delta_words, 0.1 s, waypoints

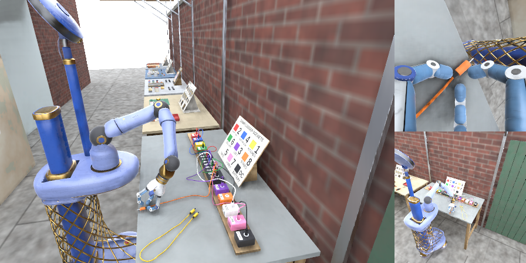R -264 760 913, -54 82 -19, -67 -28 69, 26, tips 0 -21 132, 18 10 133, -18 10 132. Base. Camera 1618, -1 38 92, 100 2 0

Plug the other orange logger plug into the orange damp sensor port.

R left 5 down 10 near 1 ccw 1 open 1i500500500m500500500 B500500500
